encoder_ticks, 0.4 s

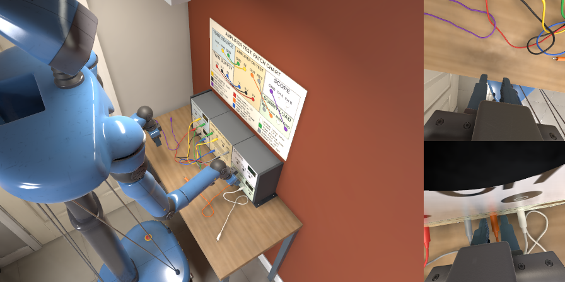R joints -15 6 84 -8 -61 17, 569 -116 62, 50 0 -87, 0 -100 0, 23. L joints 13 -23 132 2 -102 -12, 312 262 152, 13 0 -99, 1 -100 0, 26. Torso joints 827. Base. Camera 22 -781 1318, 35 57 -74, 85 -52 0
1882,2113,3004,1957,1358,2238,23,2196,1791,3550,2067,889,1912,26,827,0,0,2048

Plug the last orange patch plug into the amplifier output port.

1880,2100,3025,1956,1349,2239,26,2196,1791,3551,2067,889,1912,26,827,0,0,2048
